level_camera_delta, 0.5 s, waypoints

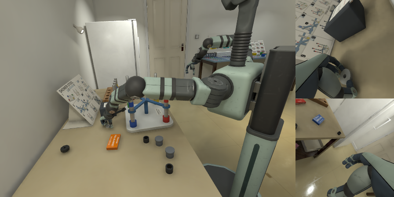R 346 298 1195, 1 100 -1, -48 1 88, 64, tips 12 0 105, 20 77 105, 5 77 106, -9 34 55. L -285 524 780, 1 100 0, 79 0 -61, 15, tips 14 -19 90, 14 -57 91, 5 -37 55, -9 -34 50. Base. Camera 521, -2 40 92, 100 5 0

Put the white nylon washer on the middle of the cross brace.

R500500500500500500501t500500500i500500500m500500500r500500500 L500486500499501500485t500499499i500504499m500499499r500500500 B500500500
